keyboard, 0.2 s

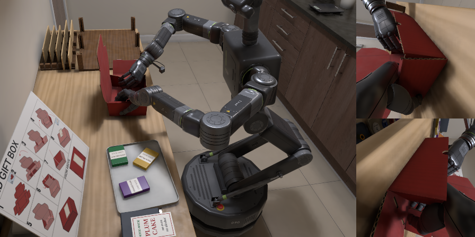R -196 830 1234, -79 61 -9, 12 0 -99, 12, tips 16 33 123, 22 62 126, 4 58 124, -12 57 121, -28 56 109. L -177 828 1040, -64 77 -5, 13 4 -99, 13, tips 15 -37 122, 21 -66 124, 4 -64 125, -12 -64 122, -28 -65 109. Base. Camera 853, 5 63 77, 100 -7 0

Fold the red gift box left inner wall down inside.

R> z9 thumb -1 -3 0 index -1 -1 -1 middle 0 1 0 little 0 2 0 L> d1 s2 i1 x13 thumb 0 -2 -1 index 0 2 -1 middle 0 3 -1 ring 0 3 -1 little 0 1 0
